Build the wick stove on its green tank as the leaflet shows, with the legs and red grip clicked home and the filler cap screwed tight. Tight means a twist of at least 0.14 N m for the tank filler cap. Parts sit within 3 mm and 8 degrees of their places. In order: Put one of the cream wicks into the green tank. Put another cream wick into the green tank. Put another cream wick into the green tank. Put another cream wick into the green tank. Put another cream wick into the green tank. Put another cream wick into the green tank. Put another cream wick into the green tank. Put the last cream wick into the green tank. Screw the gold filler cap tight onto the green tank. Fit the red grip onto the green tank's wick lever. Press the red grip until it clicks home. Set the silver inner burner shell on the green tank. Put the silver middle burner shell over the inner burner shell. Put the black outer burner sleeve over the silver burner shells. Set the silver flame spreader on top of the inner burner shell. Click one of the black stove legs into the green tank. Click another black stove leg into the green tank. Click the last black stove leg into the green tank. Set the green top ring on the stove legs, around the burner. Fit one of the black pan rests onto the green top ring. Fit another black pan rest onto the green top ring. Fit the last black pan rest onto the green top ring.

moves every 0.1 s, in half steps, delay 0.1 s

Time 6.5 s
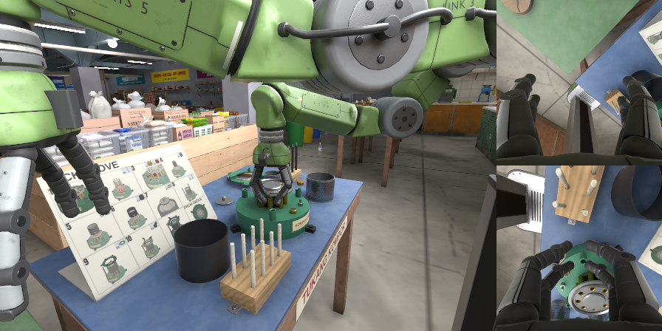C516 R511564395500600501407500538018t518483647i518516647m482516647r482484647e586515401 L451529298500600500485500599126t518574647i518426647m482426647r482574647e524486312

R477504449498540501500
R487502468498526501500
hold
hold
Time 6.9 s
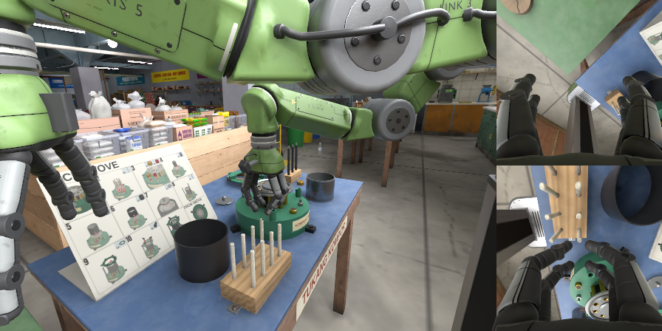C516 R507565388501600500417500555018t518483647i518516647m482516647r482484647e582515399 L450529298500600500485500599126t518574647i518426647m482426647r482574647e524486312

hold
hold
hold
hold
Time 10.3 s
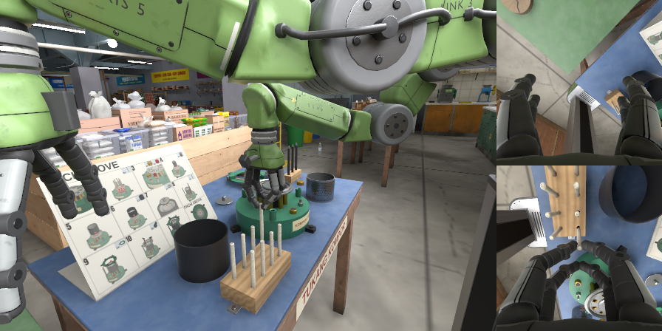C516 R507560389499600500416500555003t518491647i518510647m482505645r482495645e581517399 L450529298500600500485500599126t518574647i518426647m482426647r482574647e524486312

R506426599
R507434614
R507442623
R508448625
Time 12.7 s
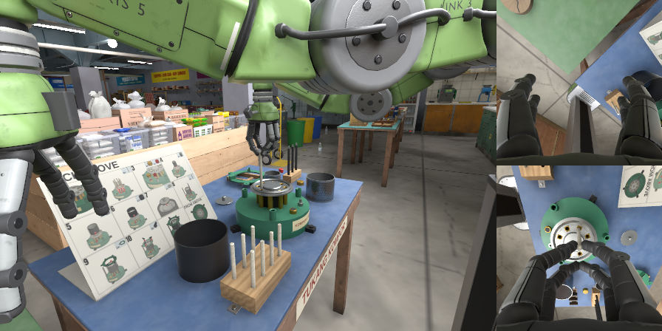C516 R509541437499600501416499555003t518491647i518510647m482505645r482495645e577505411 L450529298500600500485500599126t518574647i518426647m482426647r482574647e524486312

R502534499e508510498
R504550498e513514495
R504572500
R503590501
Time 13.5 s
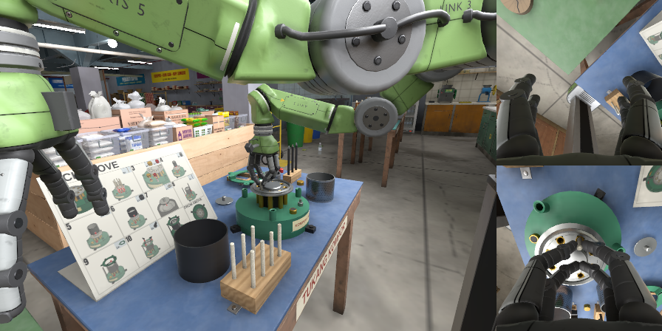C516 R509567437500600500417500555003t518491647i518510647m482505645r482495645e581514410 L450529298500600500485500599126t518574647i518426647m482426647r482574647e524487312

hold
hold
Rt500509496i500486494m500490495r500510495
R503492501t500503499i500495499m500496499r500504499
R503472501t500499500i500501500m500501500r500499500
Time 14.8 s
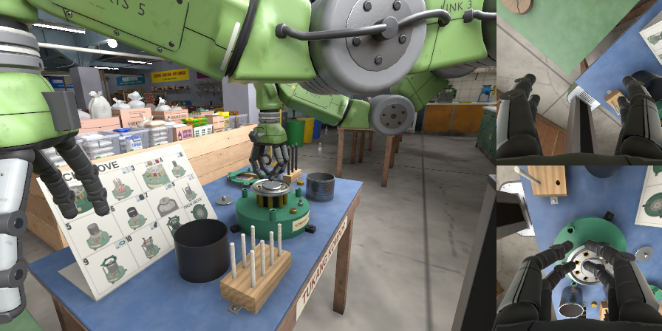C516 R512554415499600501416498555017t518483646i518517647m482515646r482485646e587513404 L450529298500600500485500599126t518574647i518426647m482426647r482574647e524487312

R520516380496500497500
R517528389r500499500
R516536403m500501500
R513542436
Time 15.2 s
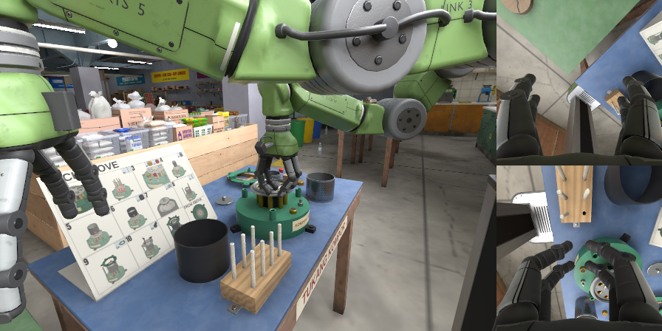C516 R516557391500600501417499555018t518483646i518517647m482516646r482484647e590516400 L450529298500600500485500599126t518574647i518426647m482426647r482574647e524487312

R508542468
R504542486
R502538492
R501530497
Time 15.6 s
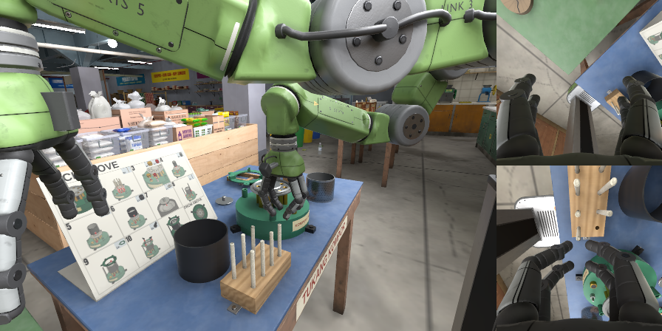C516 R517566382500600500417500555018t518483646i518517647m482517646r482483646e591519399 L450529298500600500485500599126t518574647i518426647m482426647r482574647e524487312

R502516499
R503506501
hold
hold
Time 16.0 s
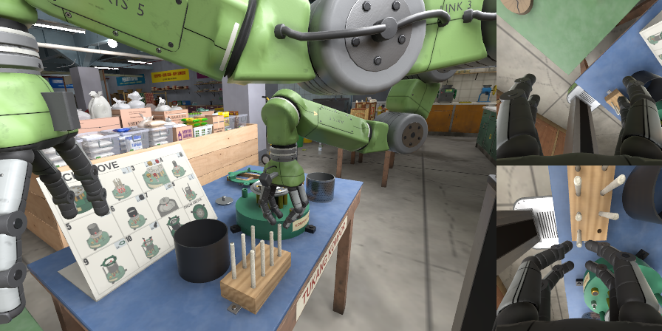C516 R517570381500600500417500555018t518483646i518517647m482517646r482483646e591524399 L450529298500600500485500599126t518574647i518426647m482426647r482574647e524487312

R501500502500488500500
R499500503500478500500
R497500504500468500500
R497500504500462500500
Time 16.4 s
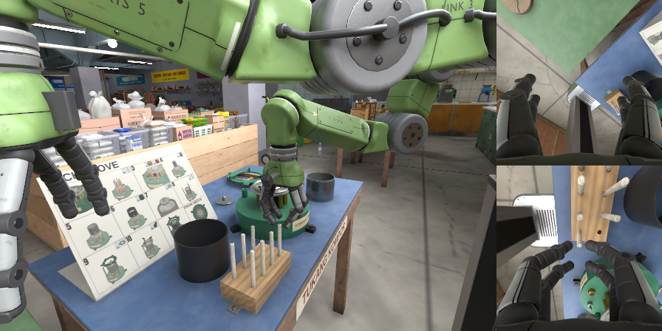C516 R517570381500600500411500546018t518483646i518517647m482517646r482483646e590524399 L450529298500600500485500599126t518574647i518426647m482426647r482574647e524487312

R496502502500460500500
R496504502501460502500
R496506502501462502500
R496506502500462500500
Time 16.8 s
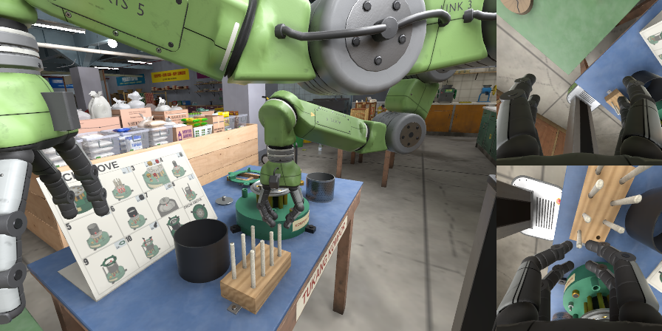C516 R516571382500600500403500522018t518483646i518517647m482517646r482483646e590523399 L450529298500600500485500599126t518574647i518426647m482426647r482574647e524487312

R496504502500466500500
R498504501500472500500
hold
hold
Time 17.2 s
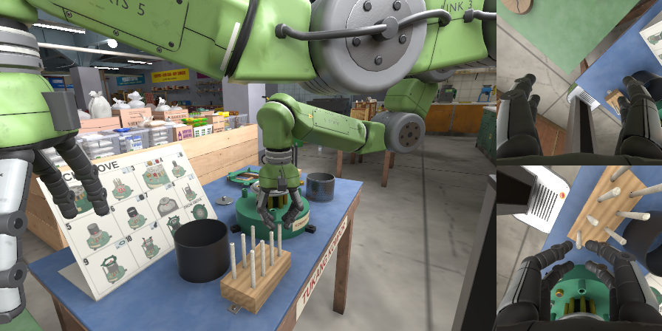C516 R515572382500600500400500498018t518483646i518517647m482517646r482483646e589523399 L450529298500600500485500599126t518574647i518426647m482426647r482574647e524487312

R503498501498500501500
hold
hold
Rt500502500i500496499m500498500r500502500
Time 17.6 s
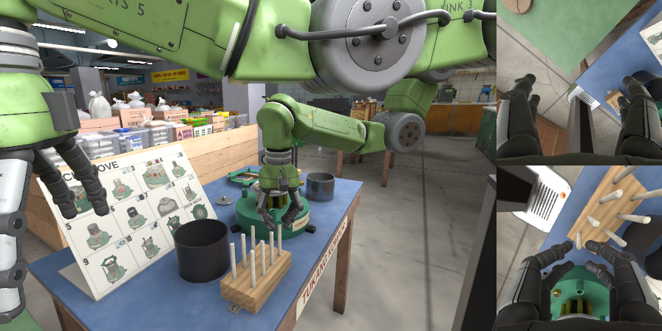C516 R515572382500600499400500496018t518483646i518517647m482517646r482483646e589523399 L450529298500600500485500599126t518574647i518426647m482426647r482574647e524487312

Rt500505500i500494499m500496500r500505500
Ri500495500m500496500
Rt500505500i500496500m500496500r500505500
Rt500505500i500496500m500496500r500505500
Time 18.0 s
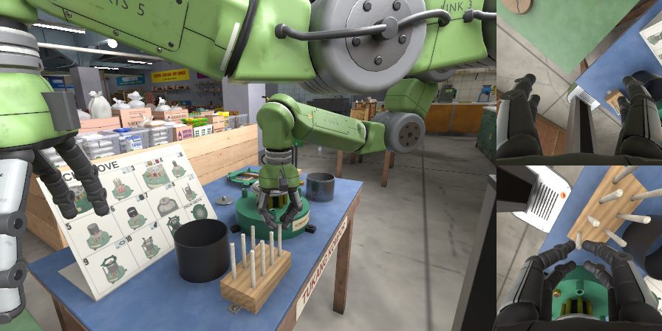C516 R515572382500600499400500496008t518488646i518512647m482513646r482488647e589523399 L450529298500600500485500599126t518574647i518426647m482426647r482574647e524487312

Rt500505500i500495500m500496500r500505500
Rt500499500i500500499m500496500r500505500
Ri500500499m500496500r500505500
Rm500495500
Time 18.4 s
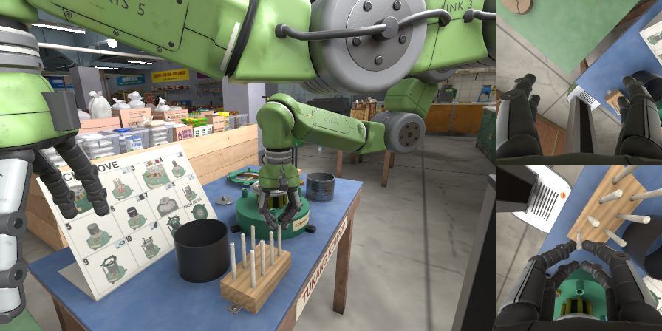C516 R515572382500600499400500496007t518489647i518512647m482509646r482493647e589523399 L450529298500600500485500599126t518574647i518426647m482426647r482574647e524487312

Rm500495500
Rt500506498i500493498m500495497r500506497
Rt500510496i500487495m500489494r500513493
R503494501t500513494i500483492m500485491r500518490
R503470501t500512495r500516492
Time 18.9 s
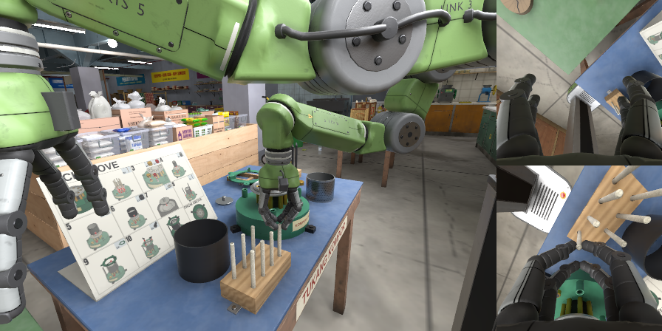C516 R515572382500600499400500496005t518490646i518511646m482507646r482495646e589523399 L450529298500600500485500599126t518574647i518426647m482426647r482574647e524487312

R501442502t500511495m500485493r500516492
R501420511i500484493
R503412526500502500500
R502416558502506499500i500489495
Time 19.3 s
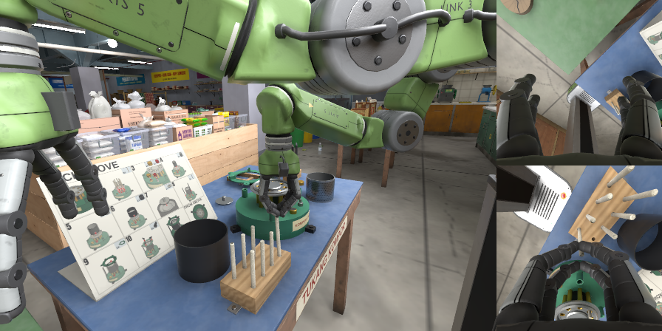C516 R515562383499600499400499496000t518494645i518506644m482506646r482496646e587522399 L450529298500600500485500599126t518574647i518426647m482426647r482574647e524487312

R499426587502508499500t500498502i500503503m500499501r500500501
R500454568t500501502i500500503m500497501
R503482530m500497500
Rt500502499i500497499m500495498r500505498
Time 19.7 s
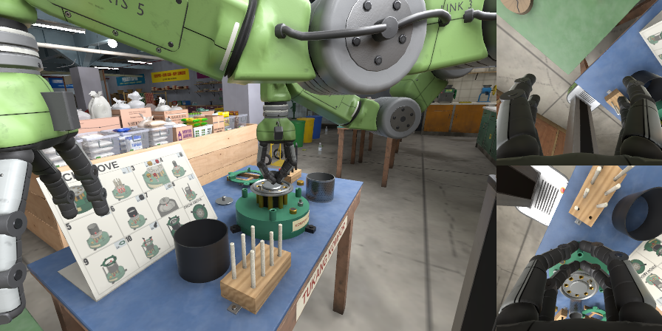C516 R514548396499600499400499500000t518493647i518508647m482507647r482494647e586514401 L450529298500600500485500599126t518574647i518426647m482426647r482574647e524487312

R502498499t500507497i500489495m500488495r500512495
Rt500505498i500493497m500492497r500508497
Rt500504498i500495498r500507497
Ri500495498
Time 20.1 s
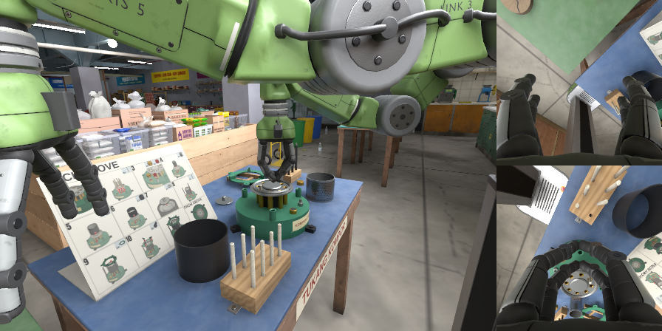C516 R514548396500600500400500500000t518494647i518506647m482506647r482494647e586513401 L450529298500600500485500599126t518574647i518426647m482426647r482574647e524487312

R504504498t500503498i500496498m500494497r500506497
R502520483500498500500t500498499i500500499m500499498r500500498
R502540465t500492500i500507500m500507499r500492499e504518495
R502560449500496500500t500489500i500511500m500512499r500489499e510520493
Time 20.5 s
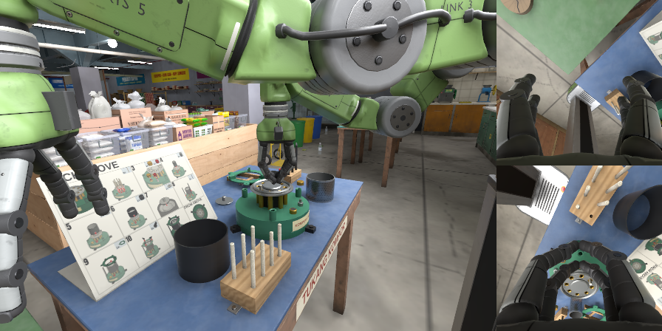C516 R514549395500600500400500500000t518493646i518506646m482506647r482494647e586514401 L450529298500600500485500599126t518574647i518426647m482426647r482574647e524487312

R504570444500496500500m500510500r500490500
R503560451499496503500
R503540464499496503500t500499500
R504518482r500500501
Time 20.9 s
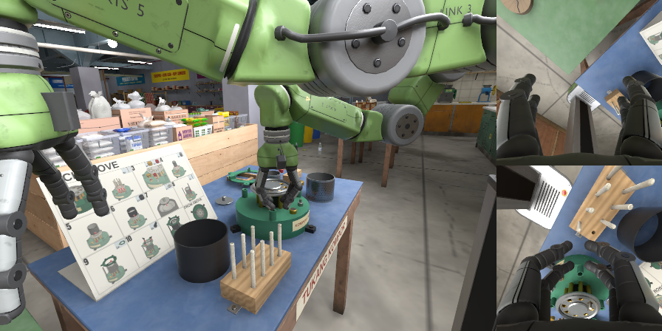C516 R514562384501600501400501497018t518482646i518517646m482517646r482483646e587519399 L450529298500600500485500599126t518574647i518426647m482426647r482574647e524487312

Rr500501500
Rt500501500r500501500
hold
R503506501
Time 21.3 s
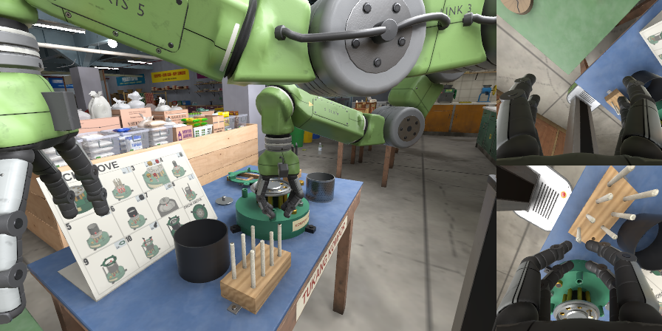C516 R515565382500600500400500496019t518483646i518517646m482517646r482483647e588520399 L450529298500600500485500599126t518574647i518426647m482426647r482574647e524487312

R502522499
R501534497
R502536499
R502528499498500501500
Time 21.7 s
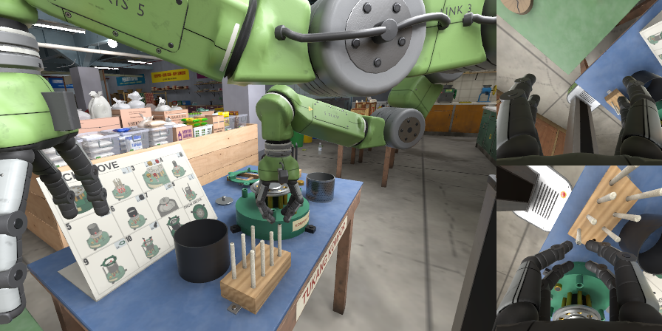C516 R514569382500600500400500496018t518483646i518517646m482517646r482483647e588521399 L450529298500600500485500599126t518574647i518426647m482426647r482574647e524487312

R503514501
hold
hold
hold
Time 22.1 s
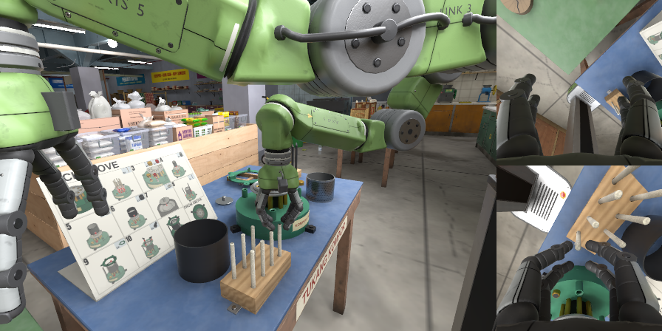C516 R514573382500600500400500496018t518483646i518517646m482517646r482483647e589522399 L450529298500600500485500599126t518574647i518426647m482426647r482574647e524487312

Rt500503500i500496500m500497500r500504500
Rt500504500i500495500m500496500r500505500
Rt500504500r500505500
Rt500504500i500495500m500496500r500505500
Rt500504500i500495500m500496500r500505500
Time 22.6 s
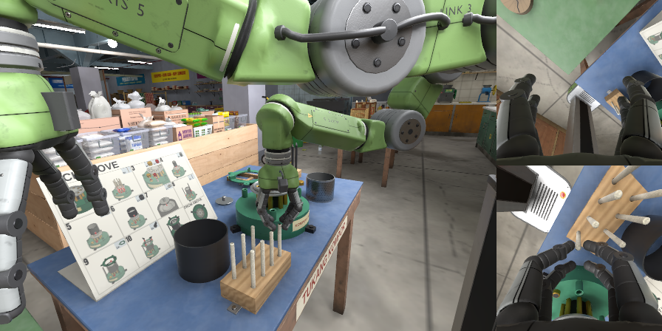C516 R514573382500600500400500496011t518487646i518513646m482514646r482487647e589522399 L450529298500600500485500599126t518574647i518426647m482426647r482574647e524487312

Rt500504500i500495500m500496500r500505500
Rt500499500i500500499m500496500r500506500
Rm500496501
Rm500496501
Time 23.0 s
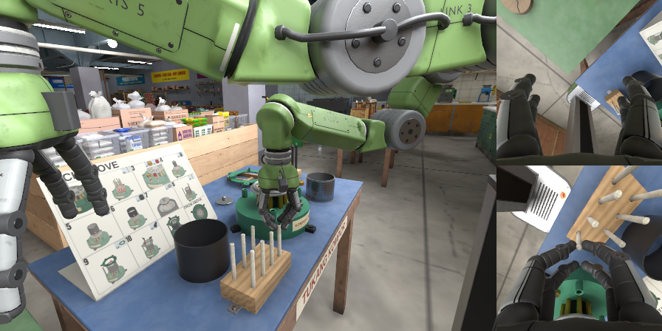C516 R514573382500600500400500496007t518489647i518511647m482510646r482493647e589522399 L450529298500600500485500599126t518574647i518426647m482426647r482574647e524487312

Rt500501500m500497500r500502499
Rt500506498i500493498m500493496r500508496
Rt500510496i500487495m500487493r500515493
R503490501t500511495i500483493m500484491r500518491
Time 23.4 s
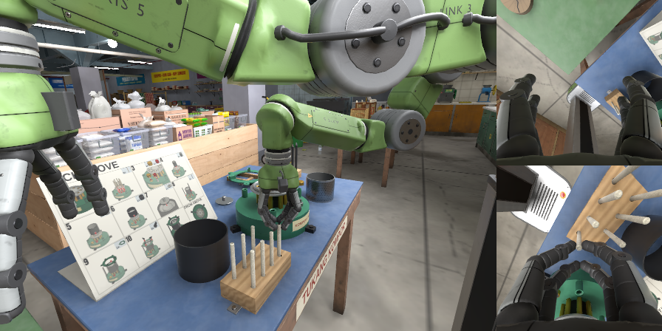C516 R514573382500600500400500496005t518490646i518511646m482507647r482495647e589522399 L450529298500600500485500599126t518574647i518426647m482426647r482574647e524487312

R503464501
R502438504
R502420512500502500500t500511495
R501412531500504500500
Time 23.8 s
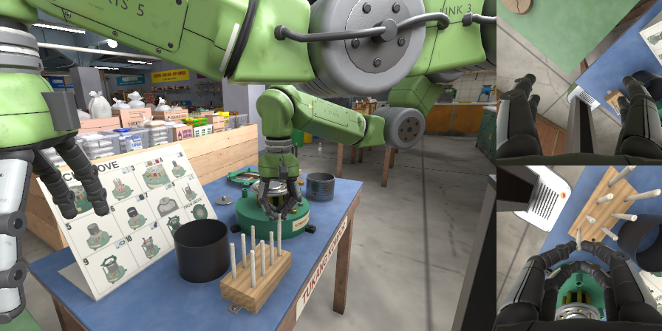C516 R514564382499600500400499496004t518490646i518510646m482507646r482496646e588520399 L450529298500600500485500599126t518574647i518426647m482426647r482574647e524487312

R501416565502506499500
R500424598501508497500
R502434617501510497500
R501440624500510500500
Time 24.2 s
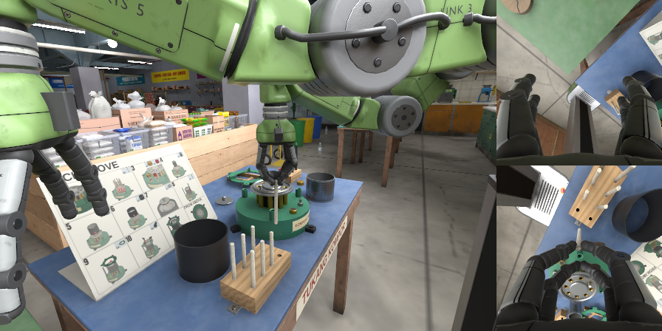C516 R514547397500600499400500501004t518490646i518510646m482507646r482496646e586514401 L450529298500600500485500599126t518574647i518426647m482426647r482574647e524487312

R500446627502512499500
R501456624502512499500
R503472614502510499500
R503492594502508499500
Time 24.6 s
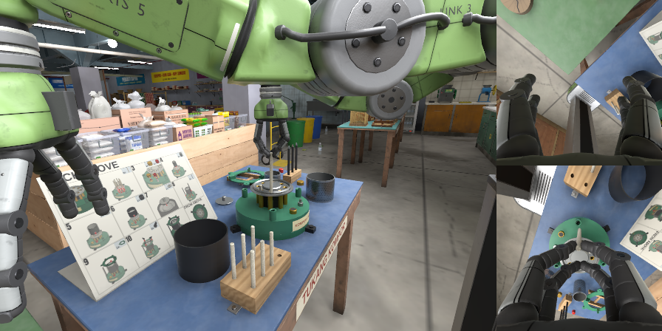C516 R514537422500600499400500509004t518490646i518510646m482507646r482496646e584504406 L450529298500600500485500599126t518574647i518426647m482426647r482574647e524487312

R503514560
R502526529503502501500
R503520510
hold
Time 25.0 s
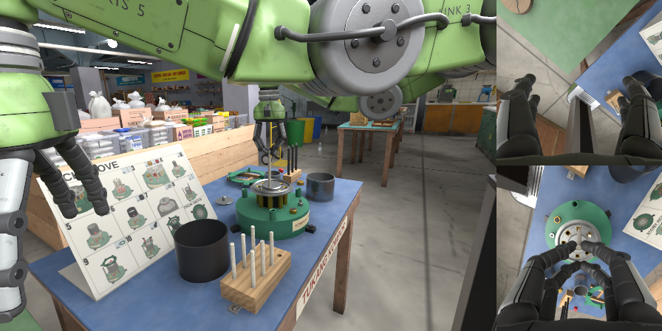C516 R514540433500600499401500512004t518490646i518510646m482507646r482496646e582504409 L450529298500600500485500599126t518574647i518426647m482426647r482574647e524487312

hold
hold
R503502501
R503504501499500498500
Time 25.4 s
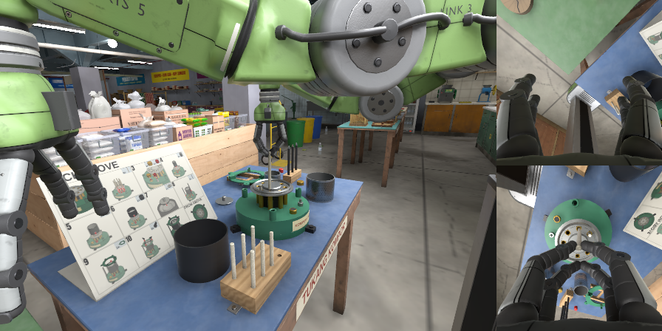C516 R514541433500600500401500512004t518490646i518510646m482507646r482496646e582505409 L450529298500600500485500599126t518574647i518426647m482426647r482574647e524487312

R503512501
R503522501e502508499
R503536501e508510498
R503548501e510514497
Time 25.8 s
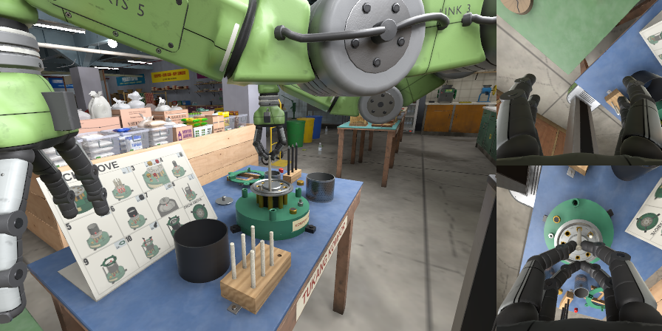C516 R514544433501600499401501512004t518490646i518510646m482507646r482496646e582506409 L450529298500600500485500599126t518574647i518426647m482426647r482574647e524487312

R503572501
R503590501
R502588499
R502572499
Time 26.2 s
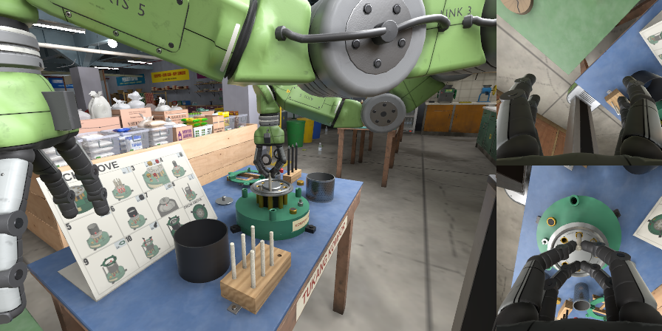C516 R514560433501600499401501512004t518490646i518510646m482507646r482496646e584512408 L450529298500600500485500599126t518574647i518426647m482426647r482574647e524487312

R503540501499500503500
R503512501
hold
hold
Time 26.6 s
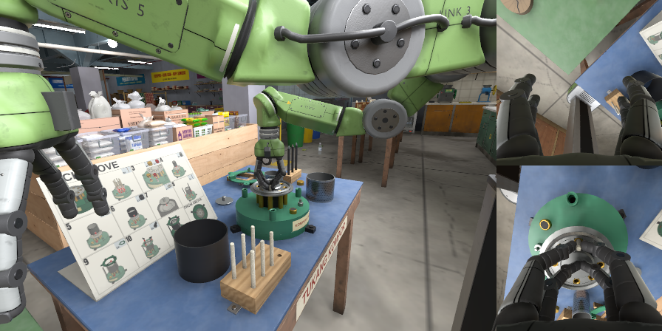C516 R514567433500600499401501512004t518490646i518509646m482507646r482496646e585516408 L450529298500600500485500599126t518574647i518426647m482426647r482574647e524487312

Rt500508497i500488495m500488495r500512494
R503494501t500503499i500496498m500496498r500504498
R502472499t500499500i500501500m500501500r500499500
R501450493t500499500i500501500m500501500r500499500
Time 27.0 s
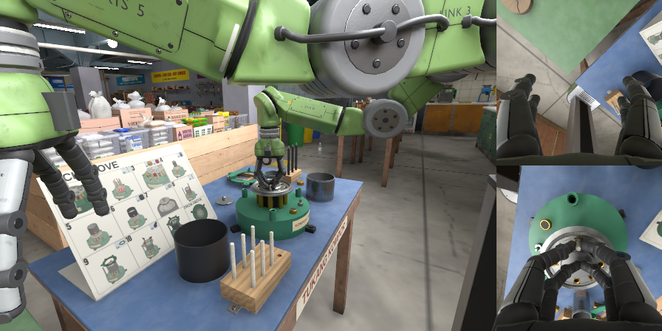C516 R514567433500600499401501512005t518489646i518510646m482508646r482496647e585516408 L450529298500600500485500599126t518574647i518426647m482426647r482574647e524487312

R493444465500496500500t500498500i500501500m500501500r500498500
R484454432500494500500t500498500i500502500m500502500r500498500
R473472399500492500500t500494500i500506500m500507500r500492500
R465488380500490500500t500496500i500505500m500507500r500490500
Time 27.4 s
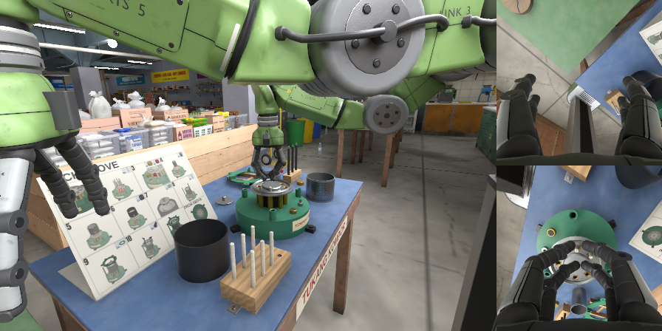C516 R511557424500600499400500509010t518487647i518512646m482510647r482493647e584513407 L450529298500600500485500599126t518574647i518426647m482426647r482574647e524487312

R463500372500488500500r500491500
R464508370500488500500m500503500
R465518371498490501500
R468530381498490501500
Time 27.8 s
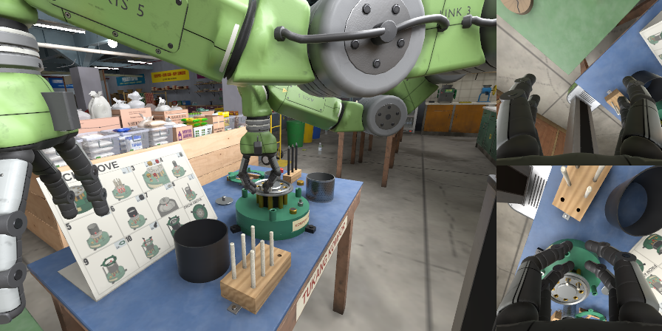C516 R502558394501600501400501500018t518483647i518517646m482517647r482483647e577513400 L450529298500600500485500599126t518574647i518426647m482426647r482574647e524487312

R478548412498492501500
R488562445e490508485
R496560475
R502550495
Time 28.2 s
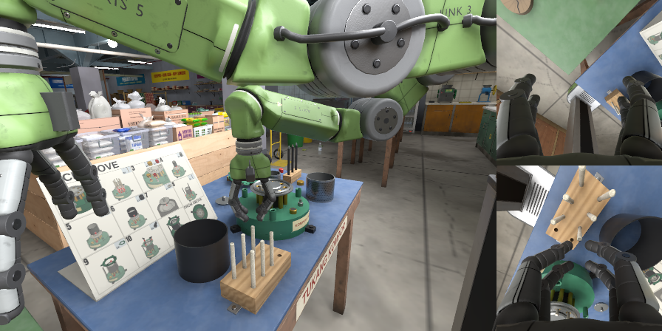C516 R498569380501600501400501497018t518483647i518517646m482517647r482483647e573515396 L450529298500600500485500599126t518574647i518426647m482426647r482574647e524487312

R504530503
hold
hold
hold
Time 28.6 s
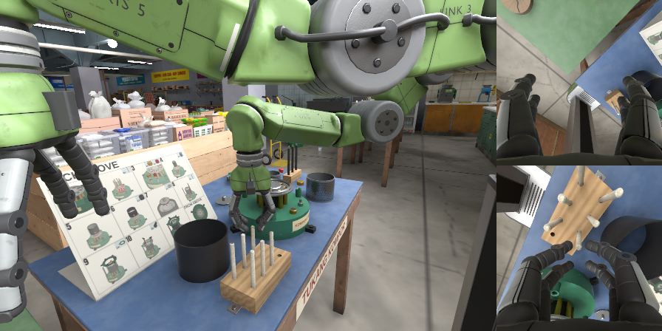C516 R499573381501600500400501497018t518483647i518517646m482517647r482483647e574516396 L450529298500600500485500599126t518574647i518426647m482426647r482574647e524487312

Rt500505500i500496500m500495500r500505500
hold
Rt500505500m500495500r500505500
Rt500505500i500496500m500495500r500505500
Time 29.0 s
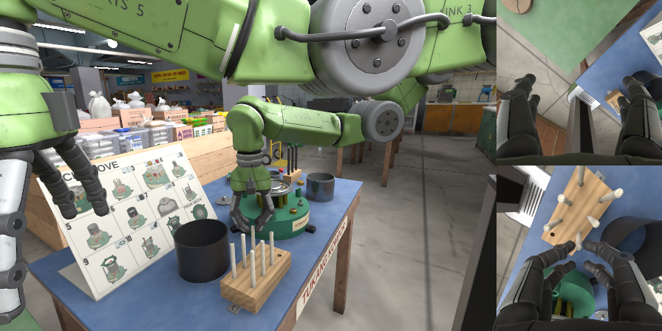C516 R499573380500600500400500497010t518488647i518514646m482513647r482487647e574516396 L450529298500600500485500599126t518574647i518426647m482426647r482574647e524487312

Rt500505500i500496500m500495500r500505500
Rt500501500i500501500m500495500r500506500
Rt500499500i500501500m500495500r500506500
Rt500504498i500494498m500496498r500504498
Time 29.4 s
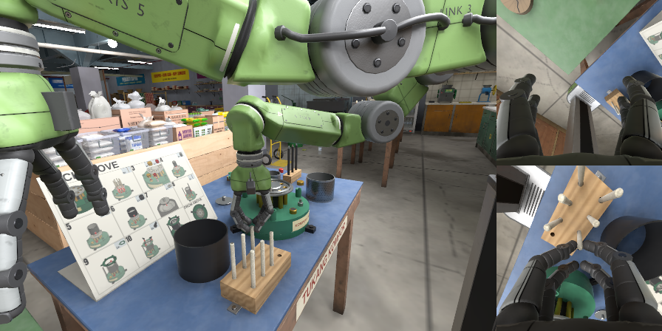C516 R499573381500600500400500497007t518490647i518513647m482508647r482493647e574516396 L450529298500600500485500599126t518574647i518426647m482426647r482574647e524487312

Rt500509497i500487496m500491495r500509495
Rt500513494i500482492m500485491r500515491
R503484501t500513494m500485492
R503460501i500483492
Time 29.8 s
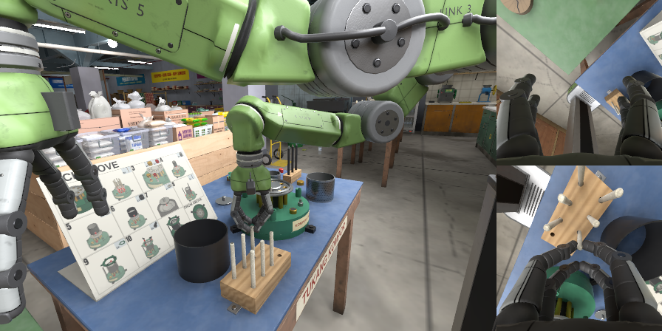C516 R499573381500600500400500497004t518492646i518511646m482506645r482495646e574516396 L450529298500600500485500599126t518574647i518426647m482426647r482574647e524487312

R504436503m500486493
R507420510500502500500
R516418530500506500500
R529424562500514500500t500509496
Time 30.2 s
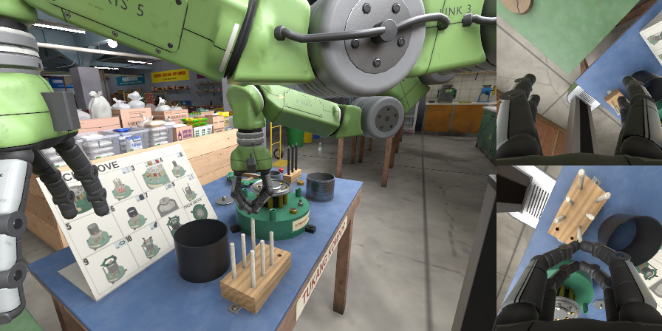C516 R499559382500600500400499498000t518496645i518507644m482506645r482495645e574513396 L450529298500600500485500599126t518574647i518426647m482426647r482574647e524487312

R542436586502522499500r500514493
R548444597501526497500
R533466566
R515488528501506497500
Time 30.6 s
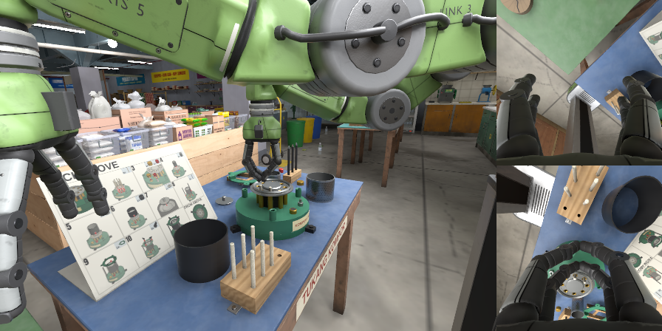C516 R507546399499600499401499512000t518496645i518507645m482506645r482495645e580509401 L450529298500600500485500599126t518574647i518426647m482426647r482574647e524487312

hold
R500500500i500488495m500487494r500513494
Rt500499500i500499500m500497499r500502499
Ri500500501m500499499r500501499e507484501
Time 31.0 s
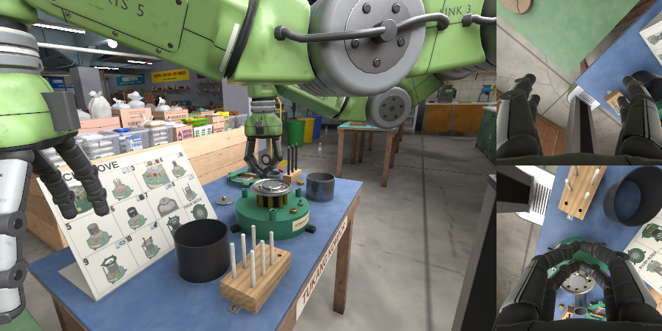C516 R507546400500600500401500513000t518496645i518507645m482506645r482495646e580508402 L450529298500600500485500599126t518574647i518426647m482426647r482574647e524487312

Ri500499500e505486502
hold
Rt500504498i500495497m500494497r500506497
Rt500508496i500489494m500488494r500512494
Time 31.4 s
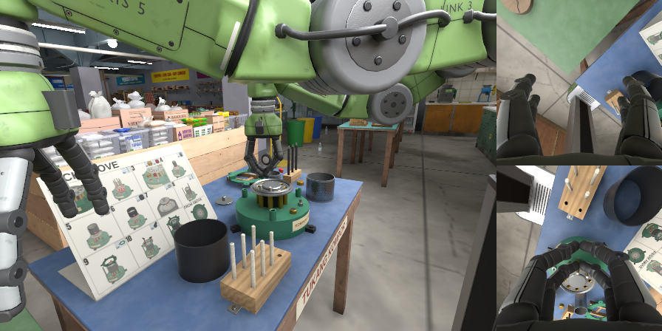C516 R508546400500600500401500513000t518494645i518508645m482507645r482494645e581506402 L450529298500600500485500599126t518574647i518426647m482426647r482574647e524487312

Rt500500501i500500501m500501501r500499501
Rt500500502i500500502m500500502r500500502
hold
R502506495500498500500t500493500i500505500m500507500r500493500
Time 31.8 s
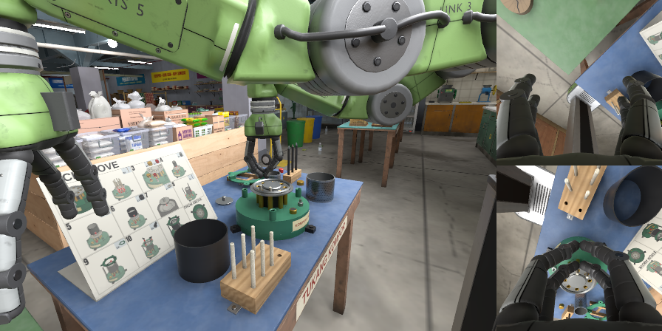C516 R507546400500600500401500513000t518494647i518508646m482507647r482493647e581506402 L450529298500600500485500599126t518574647i518426647m482426647r482574647e524487312

R492524477500494500500t500489500i500509500m500511500r500489500
R480546454500488500500r500490500
R469570430500482500500t500495500r500494500
R464578420499480503500m500502500
